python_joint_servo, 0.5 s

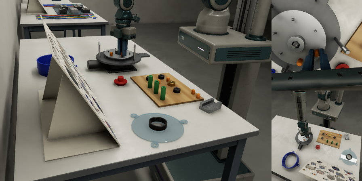R joints 7 38 8 120 -14 23 -27, 489 -2 88, 0 0 -100, -63 78 0, 13. Torso joints 612. Base. Camera 724 1112 431, -24 -87 -42, -97 25 4
arm.servo_j([0.125, 0.661, 0.147, 2.096, -0.243, 0.399, -0.463])
arm.gripper.move(0.013)
torso.move(0.612)
base.move(0.000, 0.000, 0.000)

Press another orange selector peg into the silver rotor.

arm.servo_j([0.126, 0.664, 0.148, 2.098, -0.243, 0.395, -0.464])
arm.gripper.move(0.000)
